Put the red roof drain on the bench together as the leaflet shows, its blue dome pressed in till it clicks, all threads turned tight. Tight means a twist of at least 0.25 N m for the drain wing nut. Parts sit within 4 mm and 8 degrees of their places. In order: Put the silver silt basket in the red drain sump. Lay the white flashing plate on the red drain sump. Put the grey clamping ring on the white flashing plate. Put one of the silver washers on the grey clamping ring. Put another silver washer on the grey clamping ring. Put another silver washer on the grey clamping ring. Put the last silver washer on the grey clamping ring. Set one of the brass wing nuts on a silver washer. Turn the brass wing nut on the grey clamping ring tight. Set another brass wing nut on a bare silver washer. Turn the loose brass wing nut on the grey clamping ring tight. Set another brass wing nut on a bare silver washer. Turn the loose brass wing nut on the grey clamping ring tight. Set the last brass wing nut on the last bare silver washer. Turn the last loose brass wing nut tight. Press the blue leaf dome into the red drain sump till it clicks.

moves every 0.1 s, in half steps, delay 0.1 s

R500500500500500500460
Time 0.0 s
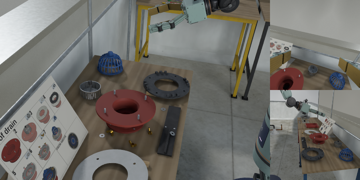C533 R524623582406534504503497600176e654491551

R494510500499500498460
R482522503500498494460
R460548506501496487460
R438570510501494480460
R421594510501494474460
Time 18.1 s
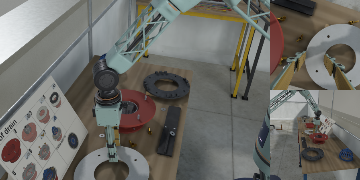C533 R493717480511599497492498400072e565551501

R505418530499500503500
R507412542499500503500
R512420560501500502500
R513436576501500502500
R515454591501500502500
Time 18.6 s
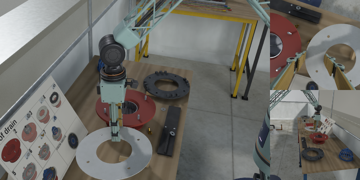C533 R495698491507600498492498400072e576537508

R518468600501500502500
R520476604501500504500
R520482606501502504500
R519486608501502504500
R520490610503500503500
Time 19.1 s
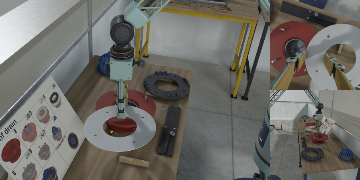C533 R500691517503600498492498400072e583527522

R519494608503500503500
R520498604503500503500
R516506594501500504500
R515512580501500504500
R510512554
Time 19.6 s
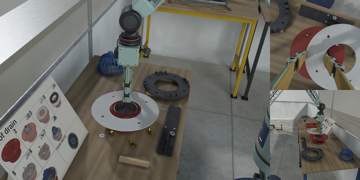C533 R505691543500600499492499400072e588523537

R505510530
R502506510
hold
hold
hold
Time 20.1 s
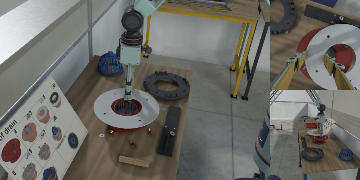C533 R506693549499600500492500400072e588523541

R499502509
R499502520496500501500
R497504533
R498504541
R497506544
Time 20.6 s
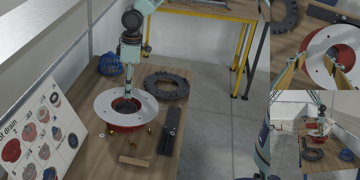C533 R505693554499600499492499400072e588524543

R499506543498500501500
R499504537
R498502529
R499502513
R500506504
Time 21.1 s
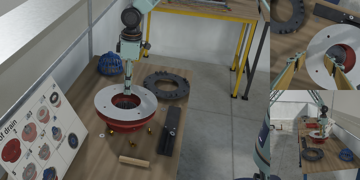C533 R505695563499600498492498400072e587526549

R500510500
R500512500
R500510500
R500508500
hold
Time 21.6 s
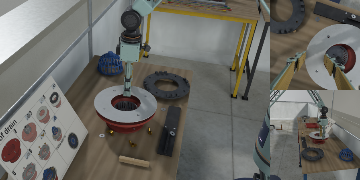C533 R505698563499600499492499400072e585527550

hold
hold
R500504500
R502510499
R502514499500498500500
R502512499
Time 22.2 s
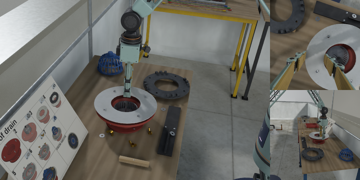C533 R505699563499600499492499400072e585528550

hold
R500500500499500498500
R500500500
hold
R500498500
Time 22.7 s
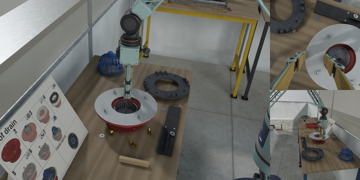C533 R505701563500600500493500400072e583529550

hold
hold
hold
R500500500500500500512
hold
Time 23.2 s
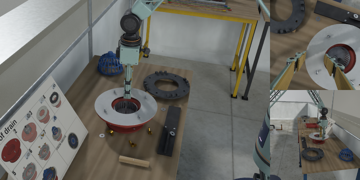C533 R505701563500600500493500400072e583529549

hold
hold
hold
R502494499
R505488502
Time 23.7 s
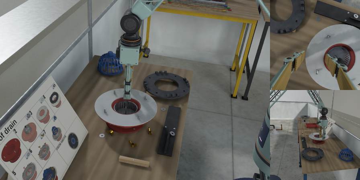C533 R505701563499600500493500400084e583529549

R524480512500504500500
R548478527500506500497
R581482545500510500500
R605490559500512500500
R619506567500516500500
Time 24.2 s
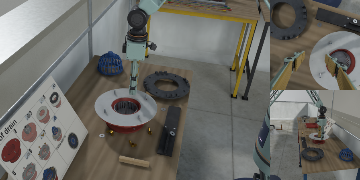C533 R514697568499600500489500401081e591523552

R621518568499516498500
R610536561501514497500
R599552555500512496500
R575550540502510495500
R549540529502508495500
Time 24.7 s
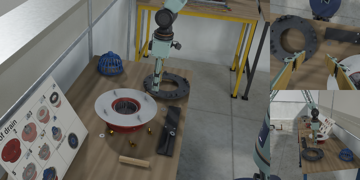C533 R543703584497600500477499403081e602517564

R524522512
hold
hold
hold
R502508499
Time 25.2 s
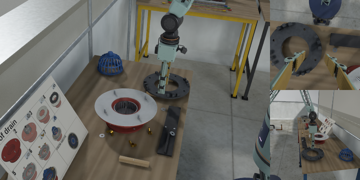C533 R550708588499600500473500404081e601519567

R504516499
R504528499
R504534499
R504534499
R504528499
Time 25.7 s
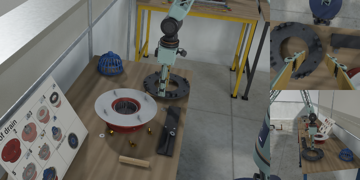C533 R550713587500600501473500404081e597522569

R502518499
R500512500
hold
hold
R500498500500500500466
